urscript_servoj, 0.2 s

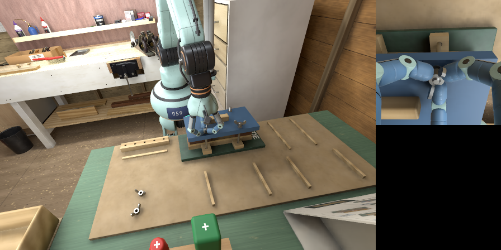R joints -7 20 106 2 47 129, 455 67 126, -1 4 -100, -54 -84 -2, 10, tips 0 -14 132, 10 6 132, -11 7 132. Torso joints 285. Base. Camera 918 -15 522, -79 4 -61, 14 98 -11
servoj([-0.1251, 0.3523, 1.8453, 0.0298, 0.8258, 2.2443])
rq_move(236)
set_thumb([0.000, -0.014, 0.132])
set_index([0.010, 0.006, 0.132])
set_middle([-0.011, 0.007, 0.132])
set_torso([0.285])
set_base([0.000, 0.000, 0.0000])

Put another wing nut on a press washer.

servoj([-0.1267, 0.3562, 1.8417, 0.0284, 0.8266, 2.2438])
rq_move(232)
set_thumb([0.000, -0.017, 0.132])
set_index([0.012, 0.007, 0.132])
set_middle([-0.013, 0.008, 0.132])
set_base([0.000, 0.000, -0.0001])
